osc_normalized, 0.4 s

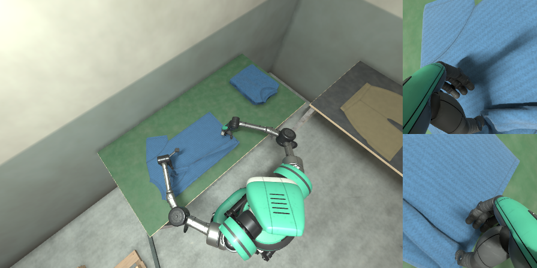R 539 -235 59, -39 -1 -92, 92 0 -39, 46, tips 15 17 124, 21 78 125, 4 78 125, -12 78 122, -28 80 109. L 639 229 60, -40 1 -92, -92 0 40, 46, tips 15 -17 124, 21 -77 125, 4 -77 125, -13 -78 122, -28 -80 110. Base. Camera 192 253 1366, 34 -24 -91, -64 -76 -4

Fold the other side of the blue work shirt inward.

[0.241, 0.000, 0.094, 0.000, -0.237, 0.002, -0.03, -0.001, -0.012, 0.000, 0.000, 0.006, 0.000, 0.000, 0.007, 0.000, 0.000, 0.000, 0.000, 0.000, 0.008, 0.000, 0.191, -0.001, 0.072, 0.001, -0.241, -0.001, -0.03, -0.005, 0.006, 0.000, 0.000, -0.017, 0.000, 0.000, -0.006, 0.000, 0.000, 0.000, 0.000, -0.001, -0.006, 0.000, 0.000, 0.000, 0.000]
